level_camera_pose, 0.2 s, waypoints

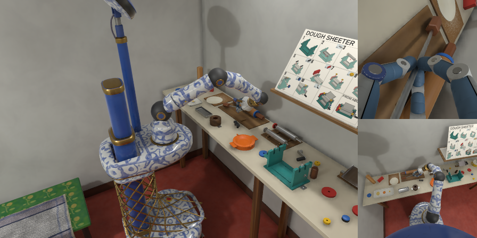R 321 871 1577, -34 59 73, 65 -41 64, 4, tips 0 -10 147, 7 4 146, -10 7 147. Base. Camera 945, -4 51 86, 100 7 0
R580718644466559573565459564004t500500500i500500500m500500500 B500500500

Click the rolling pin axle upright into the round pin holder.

R578710648466562571564460565000t500504498i498499499m505496497
